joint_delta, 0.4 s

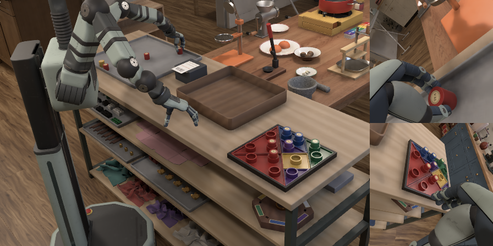R joints 157 -4 -48 126 -42 -5 -23, 433 -358 203, 0 0 -100, 100 0 0, 81, tips 13 -10 103, 18 89 104, 3 90 105, -11 90 102. L joints 117 54 7 56 23 -10 -21, 516 666 35, 0 0 -100, -66 -75 0, 25, tips 13 -19 105, 20 -57 105, 5 -57 105, -8 -34 55. Torso joints 736. Base. Camera 375 -1698 1039, 5 85 -53, 99 -11 -9

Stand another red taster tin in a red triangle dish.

R500500500500500500499500t500500500r500500500 L570494474522534487484483t501485496i499509498m500508497r500500497 B500500500
